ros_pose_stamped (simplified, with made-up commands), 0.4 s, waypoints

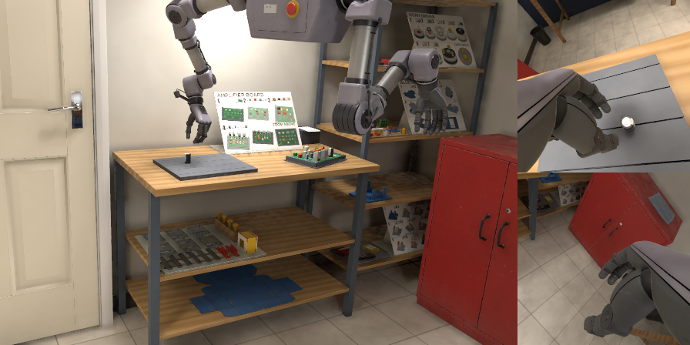R 313 -287 283, -21 -5 -98, 98 0 -21, 60, tips 15 9 125, 24 84 126, 5 84 125, -14 85 122, -36 84 110. L 63 576 117, -20 20 -96, -8 97 22, 33, tips 15 -23 125, 23 -71 126, 5 -71 125, -11 -40 66, -27 -38 60. Base. Camera -1208 -1045 564, 69 67 -27, 71 -70 6
right_pose: {position: {x: 0.3130, y: -0.2873, z: 0.2832}, orientation: {x: -0.701, y: -0.705, z: 0.093, w: 0.055}}
right_gripper: {position: 0.0600}
right_thumb: {thumb_x: 0.0153, thumb_y: 0.0092, thumb_z: 0.1246}
right_index: {index_x: 0.0239, index_y: 0.0842, index_z: 0.1257}
right_middle: {middle_x: 0.0050, middle_y: 0.0842, middle_z: 0.1253}
right_ring: {ring_x: -0.0142, ring_y: 0.0848, ring_z: 0.1217}
right_little: {little_x: -0.0359, little_y: 0.0844, little_z: 0.1095}
left_pose: {position: {x: 0.0627, y: 0.5760, z: 0.1166}, orientation: {x: 0.049, y: -0.988, z: -0.107, w: 0.096}}
left_gripper: {position: 0.0325}
left_thumb: {thumb_x: 0.0149, thumb_y: -0.0233, thumb_z: 0.1247}
left_index: {index_x: 0.0226, index_y: -0.0710, index_z: 0.1255}
left_middle: {middle_x: 0.0050, middle_y: -0.0706, middle_z: 0.1250}
left_ring: {ring_x: -0.0113, ring_y: -0.0403, ring_z: 0.0660}
left_little: {little_x: -0.0271, little_y: -0.0377, little_z: 0.0596}
base: {forward: 0.0000, left: 0.0000, turn_left: 0.000}

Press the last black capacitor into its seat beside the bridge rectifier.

right_pose: {position: {x: 0.3133, y: -0.2868, z: 0.2834}, orientation: {x: -0.701, y: -0.705, z: 0.092, w: 0.055}}
right_gripper: {position: 0.0602}
right_thumb: {thumb_x: 0.0153, thumb_y: 0.0096, thumb_z: 0.1245}
right_index: {index_x: 0.0240, index_y: 0.0844, index_z: 0.1257}
right_middle: {middle_x: 0.0050, middle_y: 0.0837, middle_z: 0.1253}
right_ring: {ring_x: -0.0146, ring_y: 0.0855, ring_z: 0.1217}
right_little: {little_x: -0.0358, little_y: 0.0843, little_z: 0.1097}
left_pose: {position: {x: 0.0510, y: 0.5733, z: 0.1128}, orientation: {x: -0.092, y: -0.995, z: -0.013, w: 0.019}}
left_gripper: {position: 0.0329}
left_thumb: {thumb_x: 0.0150, thumb_y: -0.0234, thumb_z: 0.1247}
left_index: {index_x: 0.0230, index_y: -0.0715, index_z: 0.1253}
left_ring: {ring_x: -0.0113, ring_y: -0.0403, ring_z: 0.0661}
left_little: {little_x: -0.0272, little_y: -0.0375, little_z: 0.0592}
base: {forward: -0.0006, left: 0.0003, turn_left: 0.000}
